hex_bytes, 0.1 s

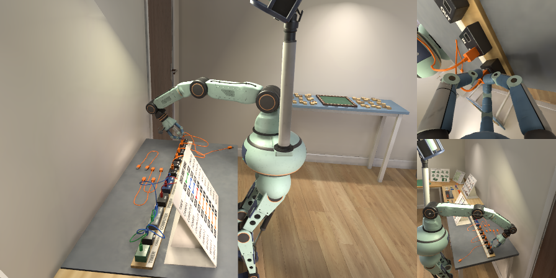R -138 780 1746, 67 74 -10, -26 36 90, 6, tips 0 -17 146, 1 1 139, -12 9 146. Base. Camera 843, 2 41 91, 100 -4 0

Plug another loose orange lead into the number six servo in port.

7E67EC7D87908B3807E7D8007F080280C806804800800800800800800
